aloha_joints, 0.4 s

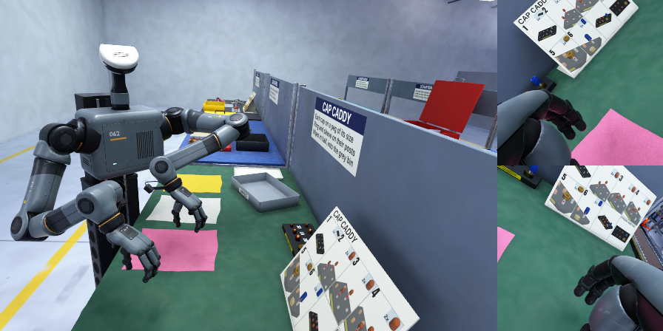R joints 8 28 -11 127 33 -86 4, 519 -199 115, 0 0 -100, 89 46 0, 55, tips 17 11 124, 27 83 125, 6 83 124, -16 83 121. L joints 87 44 -98 135 52 -98 142, 433 25 121, 0 0 -100, -87 -49 0, 55, tips 17 -11 124, 27 -83 125, 6 -82 125, -13 -40 67. Torso joints 667. Base. Camera 1164 -516 665, -62 71 -33, 74 67 6
[1.513, 0.771, -1.710, 2.349, 0.905, -1.705, 2.470, 0.57, 0.017, -0.011, 0.124, 0.027, -0.083, 0.125, 0.006, -0.082, 0.125, -0.013, -0.040, 0.067, 0.136, 0.497, -0.187, 2.208, 0.581, -1.504, 0.068, 0.57, 0.017, 0.011, 0.124, 0.027, 0.083, 0.125, 0.006, 0.083, 0.124, -0.016, 0.083, 0.121, 0.667, 0.000, 0.000, 0.000]

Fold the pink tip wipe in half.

[1.505, 0.619, -1.691, 2.288, 0.939, -1.764, 2.547, 0.57, 0.017, -0.011, 0.124, 0.027, -0.083, 0.125, 0.006, -0.082, 0.125, -0.013, -0.040, 0.066, 0.127, 0.495, -0.193, 2.216, 0.599, -1.496, 0.045, 0.58, 0.017, 0.011, 0.124, 0.027, 0.083, 0.125, 0.006, 0.083, 0.124, -0.016, 0.083, 0.121, 0.667, 0.000, 0.000, 0.000]
